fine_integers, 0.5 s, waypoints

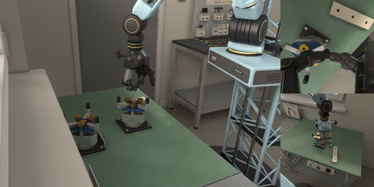R 575 13 145, -3 -4 -100, -73 -68 5, 7, tips 0 -17 157, 30 101 175, 0 14 160, -30 96 176. Base. Camera 792 1020 562, -21 -89 -40, -98 22 2
57499,1261,14518,28385,-12367,-201,723,0,-1700,15691,3034,10065,17475,0,1352,15964,-3034,9586,17581,0,0,0

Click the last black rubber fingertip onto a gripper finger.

57504,1342,13235,28439,-12392,-103,0,0,-199,14837,3034,10652,17022,0,-1176,14300,-3034,9565,17590,1,0,0
